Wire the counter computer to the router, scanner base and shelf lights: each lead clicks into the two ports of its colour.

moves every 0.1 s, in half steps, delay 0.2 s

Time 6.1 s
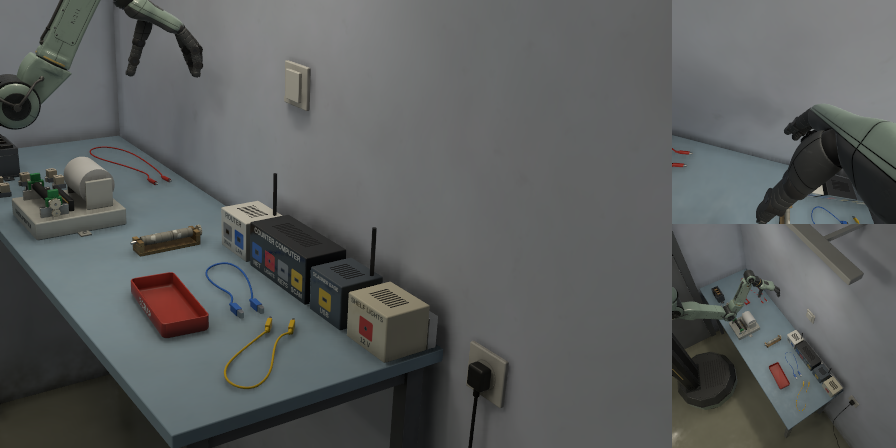C521 R405605746500600500596500527115t519487648i527625649m505626650r484626645e333617709

hold
Rm500498500
Ri497500500m500477498r500488501
Ri495500500m501448482r500451492
Ri493500499m502436455r502430465
Rm502455450r503442438
Rm502481465r503474446
Rm501496487r501495471
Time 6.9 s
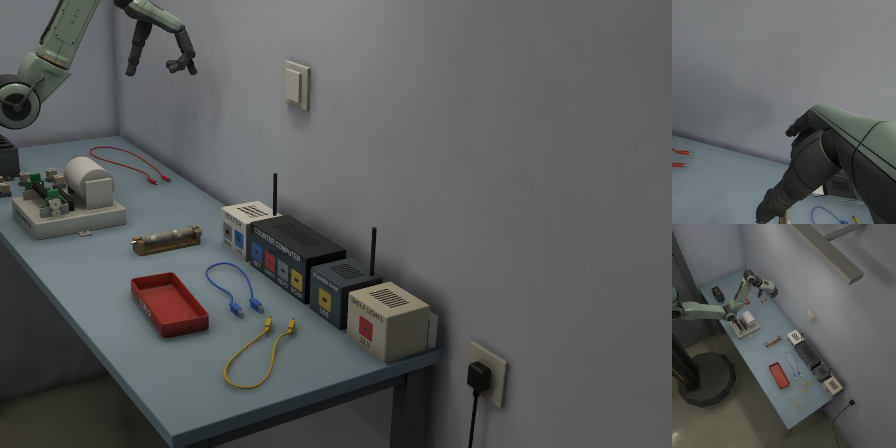C521 R405605746500600500596500527086t519487647i521622649m506562617r484562623e333617709

Rm500499492
Ri500501500
R506506492500502500500t500503501i500497500r500500499
R514514480502508499500t500507501i500493500
R524522466503512497500t500510501i500491500
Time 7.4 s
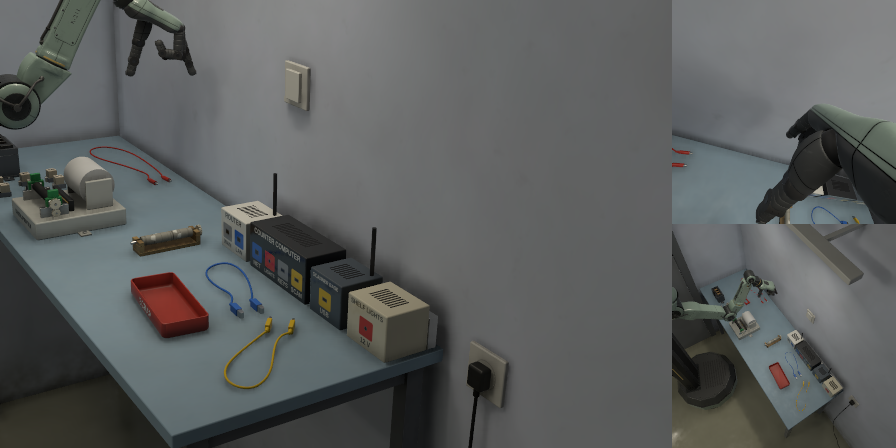C521 R405605746500600500596500527081t520487648i520621650m507553590r487548580e333617709

R532528453503516497500t500511500i500491500
R538536440505520496500t500510500i500490500
R541542430504522494500t500510500i500490500
R542546426504524494500t500510500i500489500
R538546423506524494500t500511500i500490500
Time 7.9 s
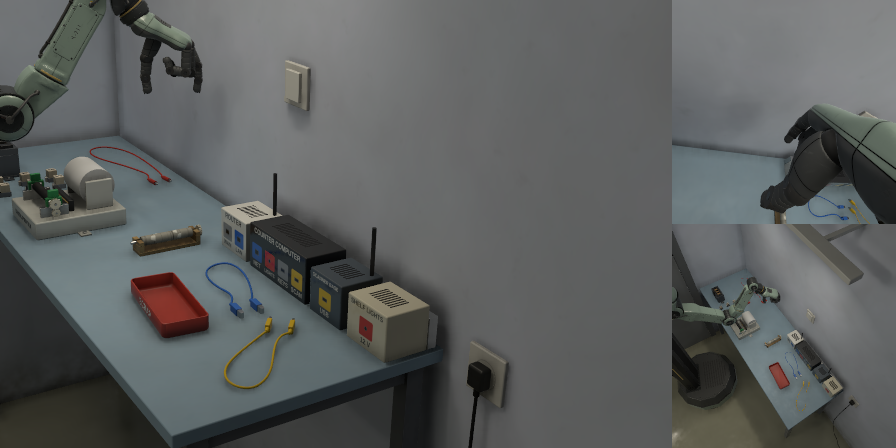C521 R413613734503600503599497512058t520502649i520605650m507552590r487548580e332621702

R533546420506524494500t500511500i500489500
R529544420504524494500t500510500i500489500
R525542426502522495500t500510500i500489500
R518538432502518495500t500510500i500495500
R514530444502516495500t500510500i500495500
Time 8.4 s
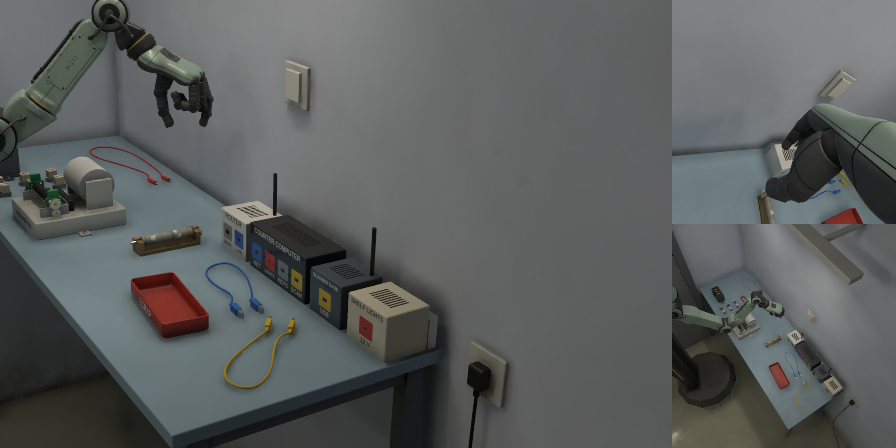C521 R423625712509599507599492489033t520519649i520589650m507552590r487548580e328629690

R511522458502512495500t500504499i500493499m500500499
R505514473501508496500t501519495i503476493m500500497r500500497
R502504489499504498500t500501500i500499500m501500500r500501500
Rt500500501i500501501m500500501r500500501
Rt499494502i498512503
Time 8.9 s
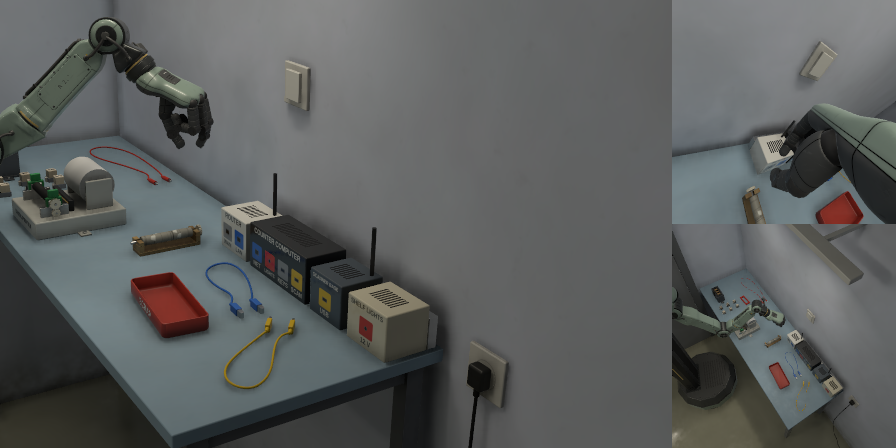C521 R427632700514599508597489477006t520536646i522570647m508552588r487548578e324634683

Rt500498501
R499500503
R499500504 B500500499
B500500498
R499500503500498500500 B500500497
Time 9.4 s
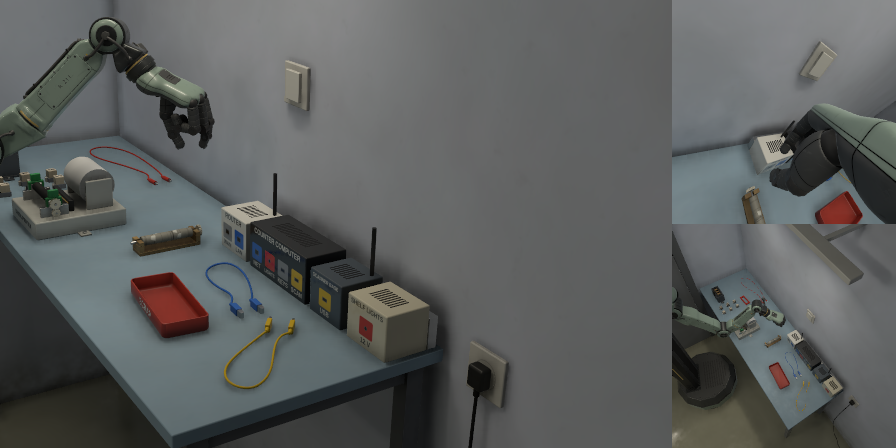C521 R427632700513599508597489478017t519531649i520581650m508552589r487548580e324634684

R499500503 B500500496
R498500505 B500500495
R499500509 B500500494
R498500511500498500500 B500500493
R496500514 B500500492
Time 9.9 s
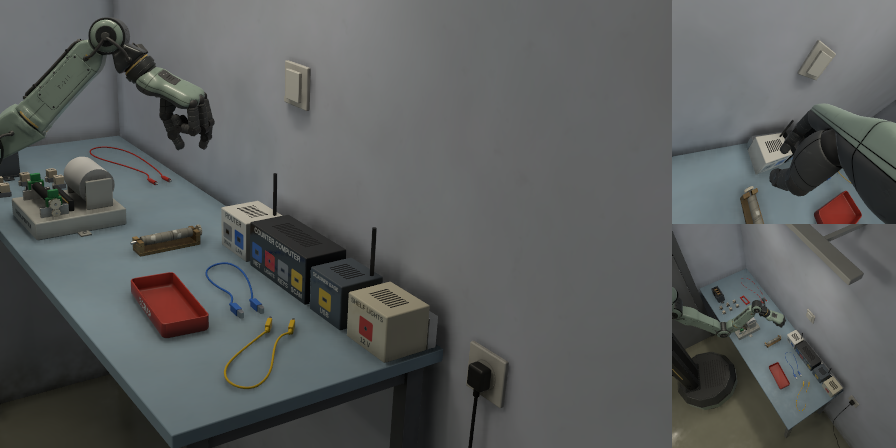C521 R427632699514599508597489477017t520531649i520581650m508552589r487548580e324634683

R497500516500496500500 B500500492
R497500520 B500500491
R495500523500496500500 B500500490
R495500523 B500500489
R495498523500496500500 B500500488
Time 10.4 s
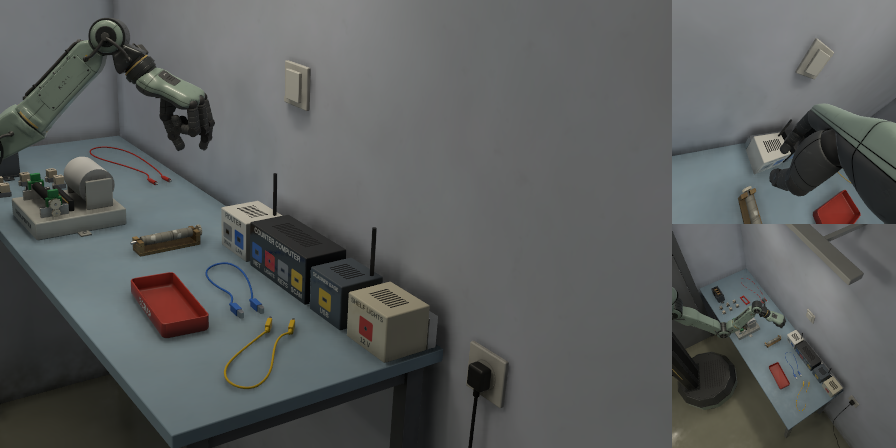C521 R427632698514599507597489476017t520531649i520581650m508552589r487548580e324634682

R495498527500496500500 B500500487
R495500529500496500500 B500500487
R494500532500494500500 B500500486
R495500534500494500500 B500500485
R493500534500494500500 B500500484
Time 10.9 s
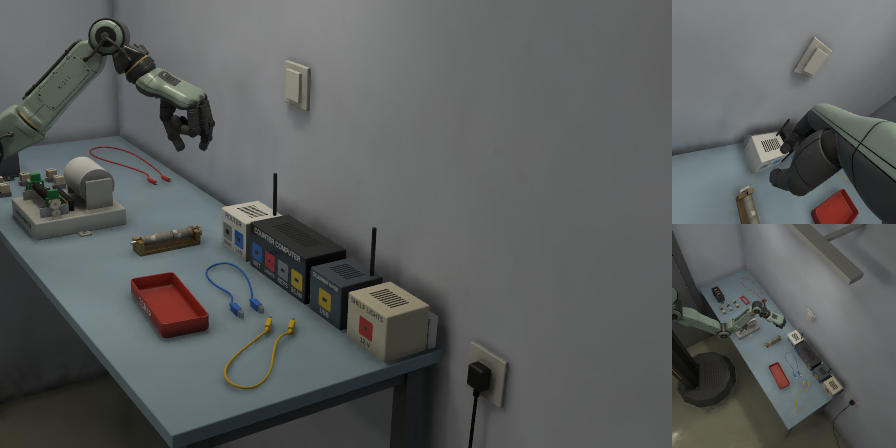C521 R427632696514599507596488476017t520531649i520581650m508552589r487548580e324634681

R494500536500494500500 B500500484
R493500539500494500500 B500500483
R493500541500494500500 B500500482
R492500543503494501500 B500500482
R492500543503492501500 B500500482
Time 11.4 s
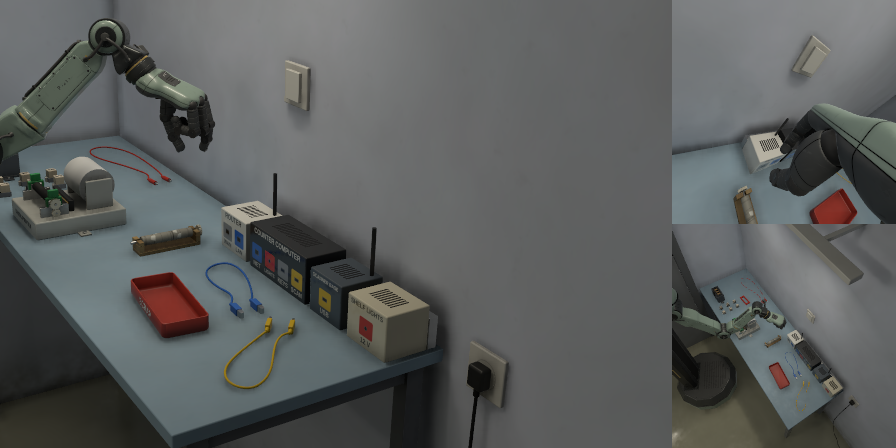C521 R428632695514599507596488475017t520531649i520581650m508552589r487548580e325634680

R493500545500492500500 B500500481
R491498546500492500500 B500500479
R491498548500492500500 B500500479
R492500549500492500500 B500500479
R491500552500492500500 B500500479
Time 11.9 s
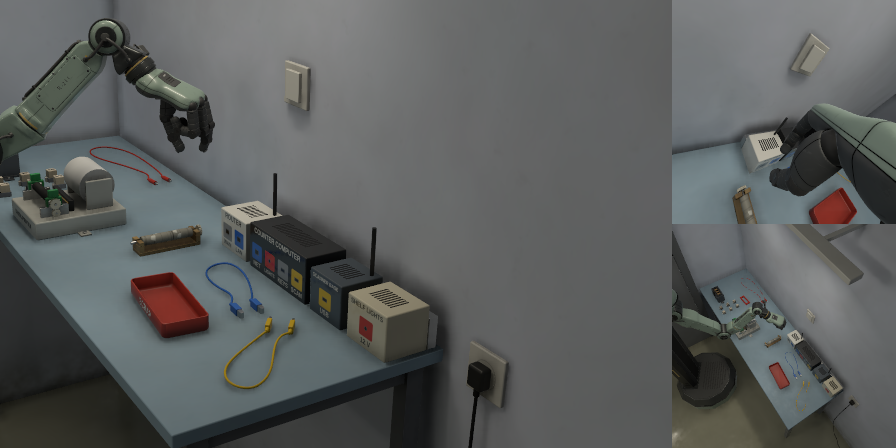C521 R428632694513599507596489475017t520531649i520581650m508552589r487548580e325634679

R491500552500492500500 B500500478
R492500554502492499500 B500500477
R492500554502492499500 B500500477
R490500556500490500500 B500500477
R489498559500490500500 B500500477
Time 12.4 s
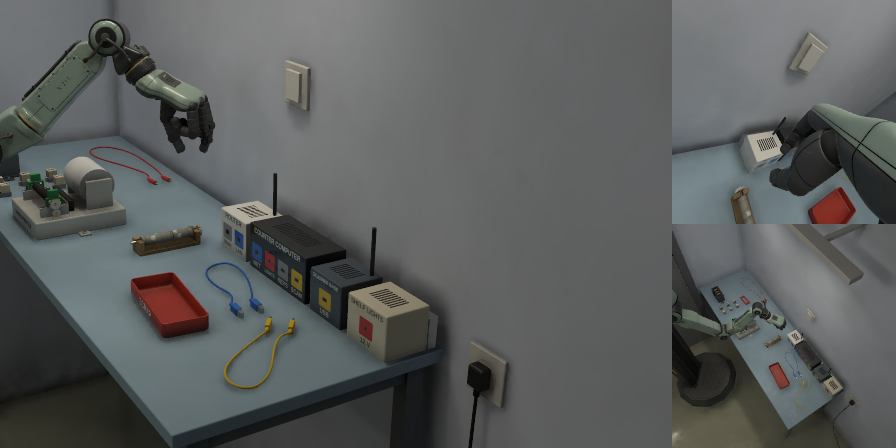C521 R428632693514599507596489474017t520531649i520581650m508552589r487548580e325633678

R489498559500490500500 B500500476
R490500556500490500500 B500500476
R490500556500490500500 B500500476
R489500559502490499500 B500500476
R490500561502492499500 B500500476
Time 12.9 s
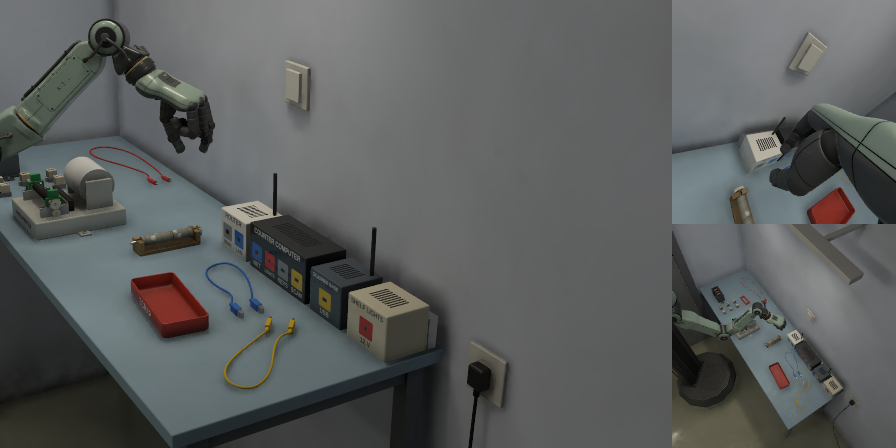C521 R428632693514599507596488474017t520531649i520581650m508552589r487548580e325633677

R490500561501492502500 B500500475
R490500561501490502500 B500500475
R490500561500490500500 B500500475
R490500561500490500500 B500500476
R490500561500490500500 B500500476
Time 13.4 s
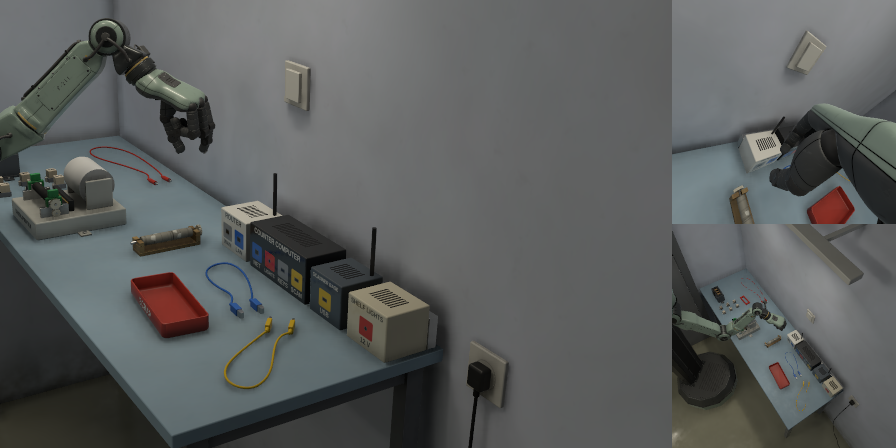C521 R428632692513599507596489474017t520531649i520581650m508552589r487548580e325633676

R489500563502490499500 B500500475
R490500561502490499500 B500500475
R489500559500490500500 B500500476
R490500561500490500500 B500500476
R489500563500490500500 B500500476
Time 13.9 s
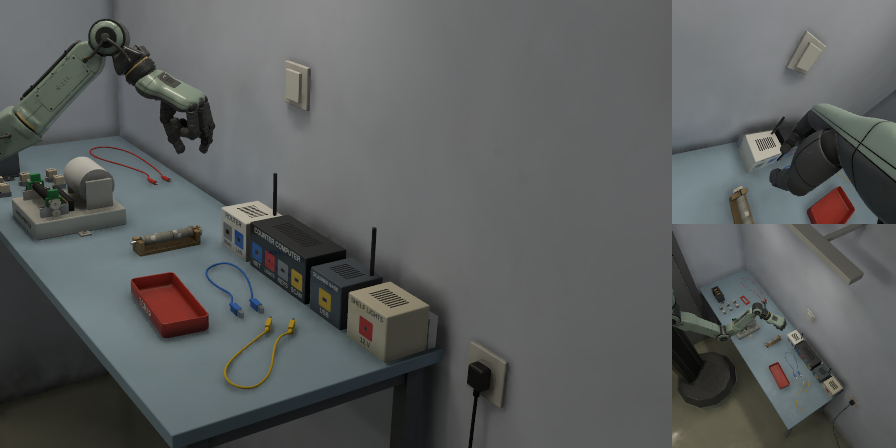C521 R428632692514599507596489473017t520531649i520581650m508552589r487548580e325632675

R490500561500490500500 B500500477
R491500558500490500500 B500500477
R491500558503490501500 B500500477
R490500556503490501500 B500500477
R490500556500490500500 B500500477
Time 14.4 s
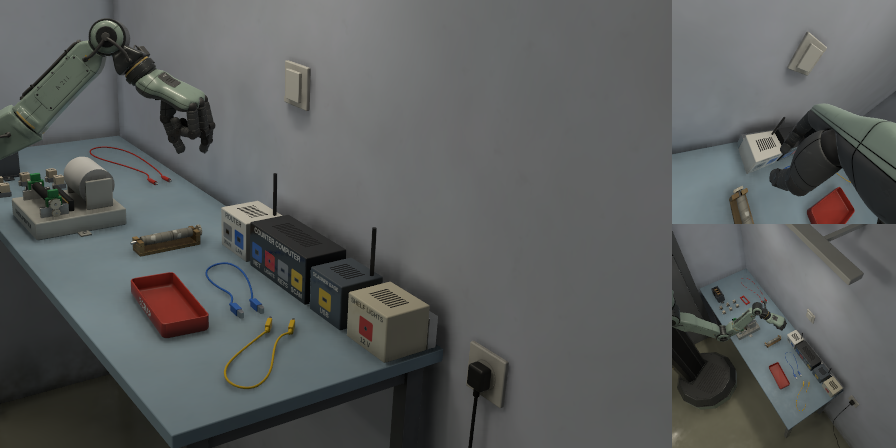C521 R428632693514599506596488474017t520531649i520581650m508552589r487548580e325632674

R488498557500490500500 B500500478
R490498556500492500500 B500500479
R490500556500492500500 B500500479
R492500554502492499500 B500500480
R490500550502492499500 B500500480
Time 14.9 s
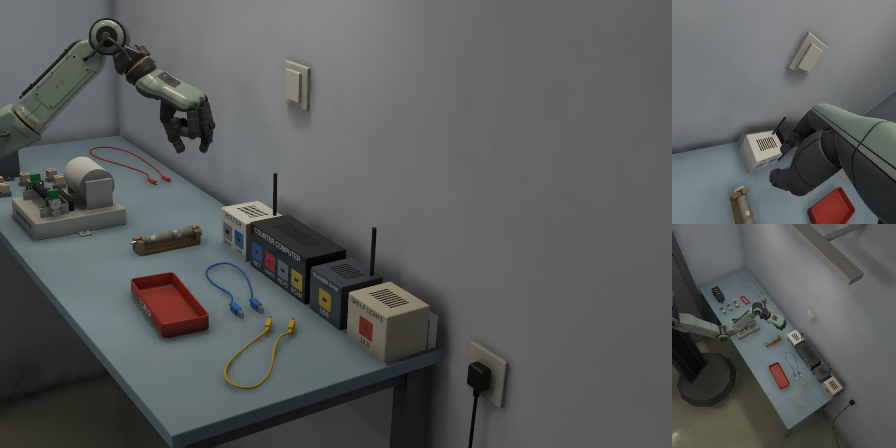C521 R428632693513599507596489474017t520531649i520581650m508552589r487548580e325631673

R490500550500490500500 B500500481
R492500549500492500500 B500500481
R492498549500492500500 B500500482
R491500548500492500500 B500500482
R493500545500492500500 B500500483
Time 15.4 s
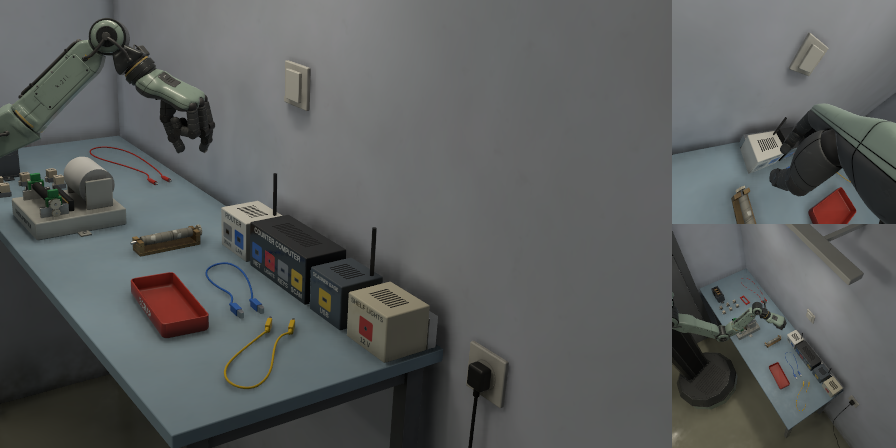C521 R428632694514599507596489474017t520531649i520581650m508552589r487548580e324631673

R492500543502494499500 B500500484
R491500541502494499500 B500500485
R493500541500494500500 B500500485
R494498538500494500500 B500500486
R494500536500494500500 B500500487
